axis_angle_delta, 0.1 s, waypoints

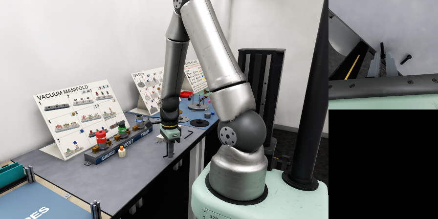R -118 -304 33, -1 0 -100, -63 -78 0, 9. Base. Camera 582 109 494, -81 -50 -31, -53 85 -1

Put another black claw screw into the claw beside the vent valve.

position: 5.8 -5.9 2.5; rotation: 0.01 0.00 -1.00 32.8; gripper: 0.0
base: 0.0 0.0 0.0
